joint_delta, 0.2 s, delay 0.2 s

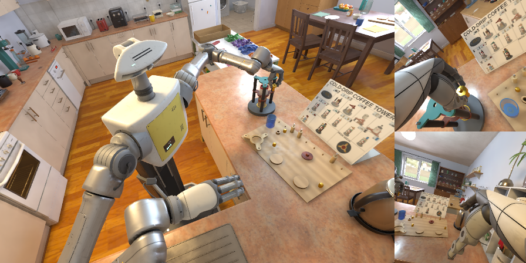R joints 11 70 10 138 -88 46 -158, 410 -167 417, 18 61 -77, 74 43 52, 104, tips 9 -10 133, 25 112 135, 7 113 135, -11 113 131. L joints -34 83 30 124 50 -77 75, 426 647 279, 1 0 -100, -66 -75 0, 22, tips 16 -32 134, 25 -70 135, 7 -71 135, -11 -46 60. Torso joints 883. Base. Camera 529 -396 927, -40 58 -71, 88 45 -13

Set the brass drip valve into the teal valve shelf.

R501501500500499500501500t500500500i500500500r500500500 L458444623453529458402485t499481494i498510497m499511496r500501500 B500500500
